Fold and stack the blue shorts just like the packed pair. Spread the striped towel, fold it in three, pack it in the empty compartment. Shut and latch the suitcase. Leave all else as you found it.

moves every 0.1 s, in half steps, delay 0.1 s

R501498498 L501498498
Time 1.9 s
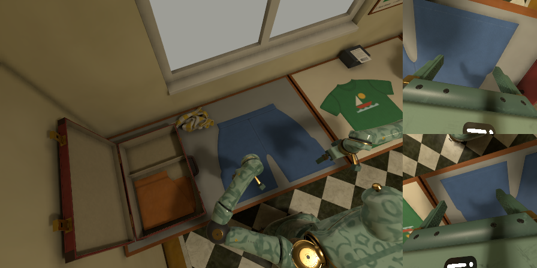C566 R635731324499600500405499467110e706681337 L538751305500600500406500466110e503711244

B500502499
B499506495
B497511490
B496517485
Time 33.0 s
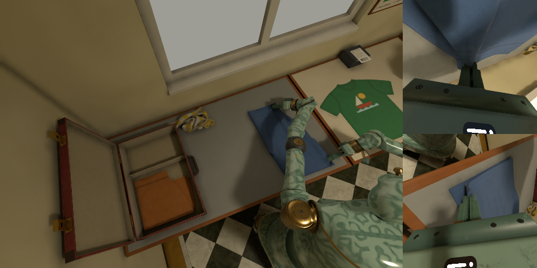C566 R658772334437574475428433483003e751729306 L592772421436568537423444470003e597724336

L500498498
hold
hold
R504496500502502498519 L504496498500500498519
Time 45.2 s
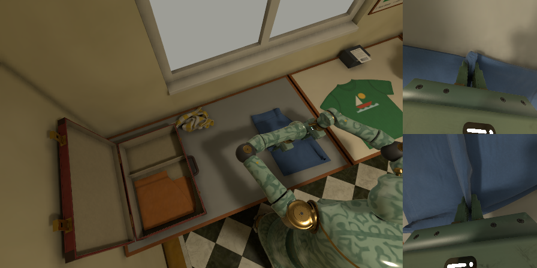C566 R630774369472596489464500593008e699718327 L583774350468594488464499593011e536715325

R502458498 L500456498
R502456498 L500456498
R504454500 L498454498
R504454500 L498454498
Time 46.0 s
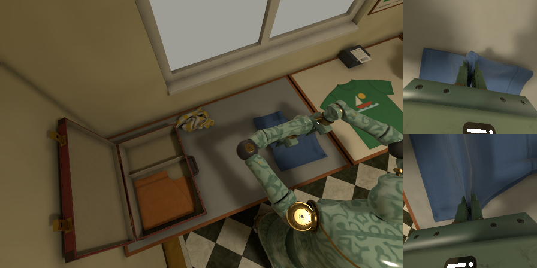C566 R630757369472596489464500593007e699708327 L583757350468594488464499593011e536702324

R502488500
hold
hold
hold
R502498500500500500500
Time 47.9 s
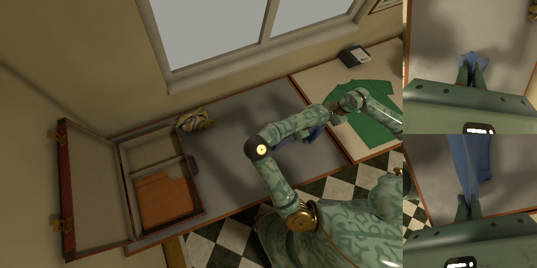C566 R630727369469595499465490593007e700692324 L583727351465594497465490593011e540674316

R514452499516516503500 L503452514514514505500
R518452497516516503500 L507454520516516503500
R520454497516516503500 L508456525516516503500
R520456497516516503500 L508458527516516505500
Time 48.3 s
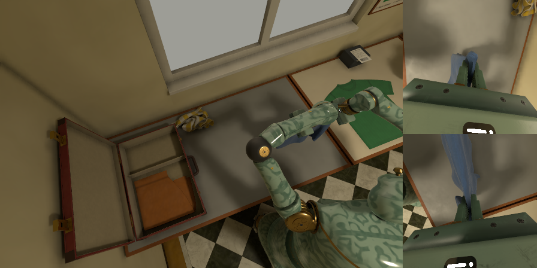C566 R632717369467594511474480594007e706687323 L584717354463592510474480594010e541670313

R522460497516516503500 L510460529516516505500
R522462497516516503500 L510462533516516505500
R522464501516516503500 L510464535516516505500
R520466503516516503500 L510468535516514503500
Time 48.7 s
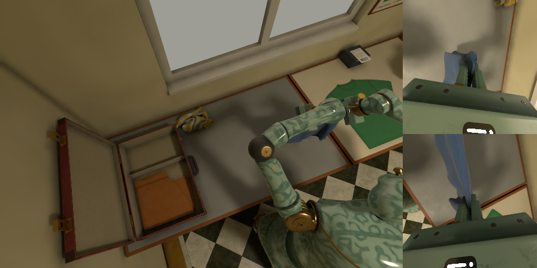C566 R636709368467591525486469594007e713683320 L586709360463590524486469594010e543669314

R520470507514516501500 L510470535516516501500
R517472511514518499500 L510472537516518501500
R515472513512518497500 L509472543514518499500
R515472517512518497500 L511474547514516499500e505516514
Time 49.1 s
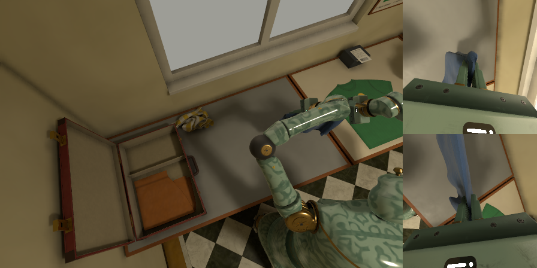C566 R640703370469587538497459591007e716680318 L589703368466586537497459591010e544670316

R515474521512518497500 L511474549514518499500
R515474523512518497500 L513474553514518499500
R512474527514520497500 L512474557514518499500
R510476529514520497500 L512476561514518499500
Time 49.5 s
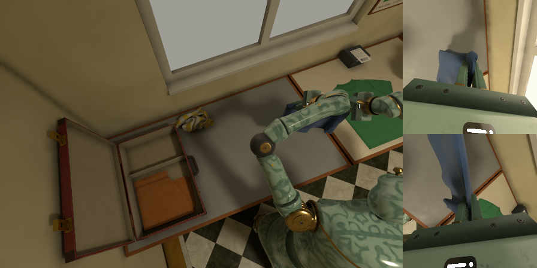C566 R642697374476584548507452587007e715676316 L591697378472583548507452587010e546674320

R510478531512518497500 L512478565514518497500
R508478535512518497500 L512478567514518497500
R508480539514518497500 L514478571514518499500
R507480541514518499500 L513480573514518499500
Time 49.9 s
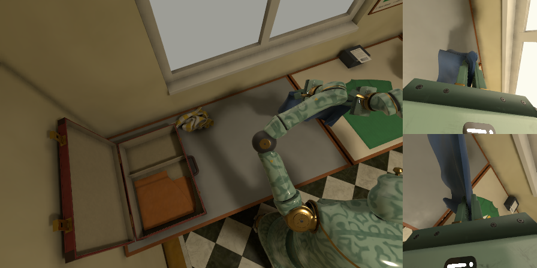C566 R644693381485580558517444581007e711673315 L594693391481579558517444581010e550681325

R507482543514520499500 L513482577514518499500e532542528
R505484542512520497500 L513484577514518497500e536542528
R503486542512516497500 L511488575514516497500e533528520
R504488538512514497500 L510490569514514499500
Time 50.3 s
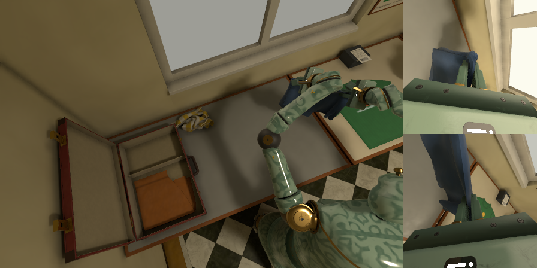C566 R645690390495575566527437573007e705671315 L597690407490574566526438574010e557688331

R504490530510512499500 L509490555512512499500
R503492522506510498500 L506494536508508500500
L501496520506504500500
R500498502502502500500
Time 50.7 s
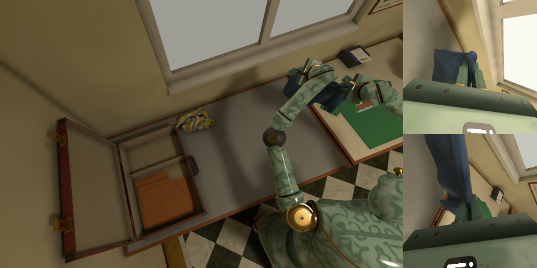C566 R646688397501571571532433567007e699672316 L600688419497570572532433567010e563690333

hold
hold
L498498500
R502498498
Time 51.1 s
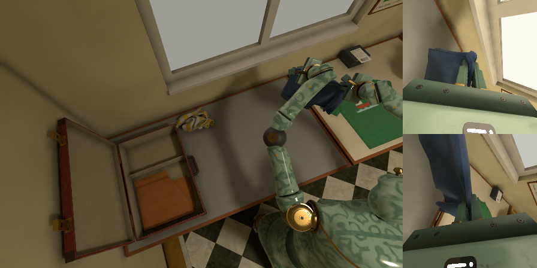C566 R646688397502570571532432566007e698672316 L600688420498569572532432566010e563690333

hold
hold
hold
hold
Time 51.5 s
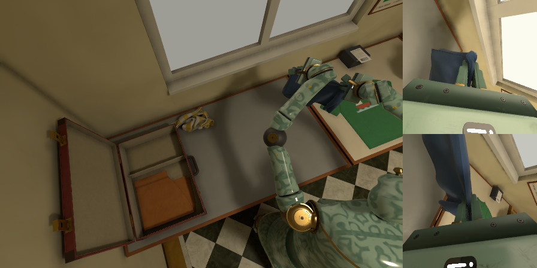C566 R646688397502570571532432566007e698672316 L600688420498569572532432566010e563690333

hold
hold
B500501501
B500504507
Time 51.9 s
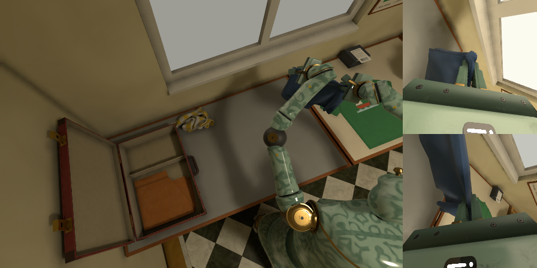C566 R646688397502570571532432566007e698672316 L600688420498569572532432566010e563690333

B499509517
B498516529
B498522540
B497527549
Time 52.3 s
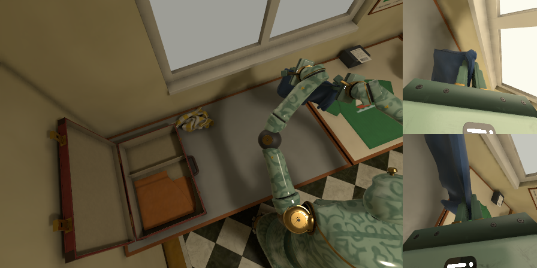C566 R635688398498570571530433568007e690672319 L588688418494569572529432567010e554690330

B496532558
B495536566
B494539572
B494541576
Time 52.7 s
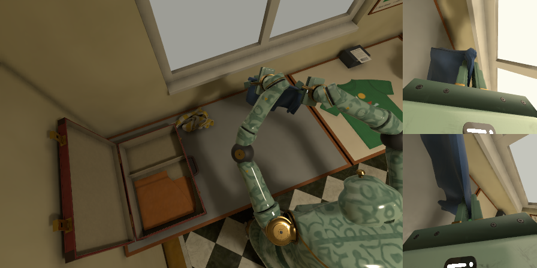C566 R592688394487570570518433572007e660672325 L542688406482569570518432571010e524690314

B494543579
B494544580
B493544580
B493543579
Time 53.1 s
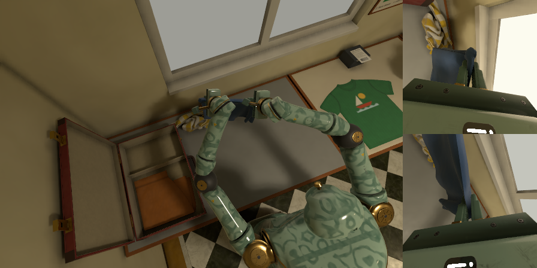C566 R534688377471570565501433574007e617672326 L483688378467569564501432573010e487690284

B494541575
B495538569
B496534563
B496530556
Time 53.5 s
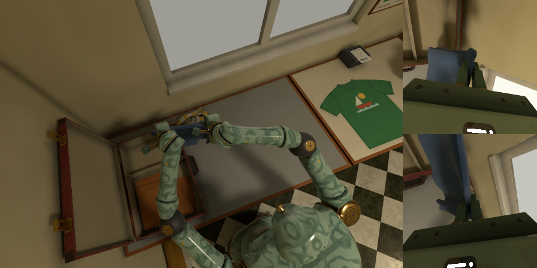C566 R484688349458570557485432572007e576672317 L434688338453569556485432572010e459690247

B497525546
B498520536
B499514526
B499508514
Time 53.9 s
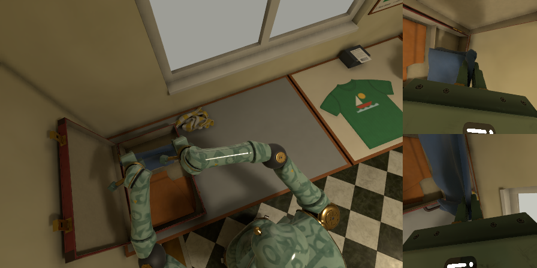C566 R456688325450570550474432569007e552672307 L408688307446569549475432569010e446690221

hold
hold
hold
hold
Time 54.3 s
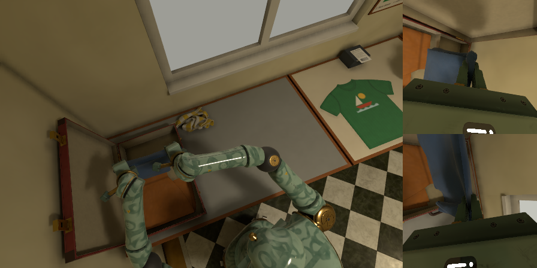C566 R452688321449570549473432569007e548672305 L405688302445569547473432568010e444690216

hold
hold
hold
R502498499 L502498499
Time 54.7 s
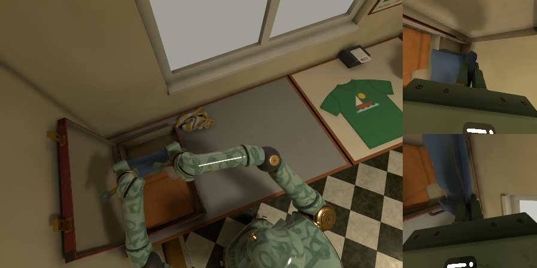C566 R452688321448570549473432569007e548672305 L405688302445569547473432568010e444690216

hold
hold
hold
hold
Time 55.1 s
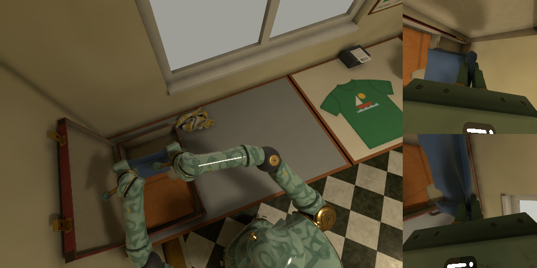C566 R452688321449570549473432569007e548672305 L405688302445569547473432568010e444690216

hold
hold
hold
hold
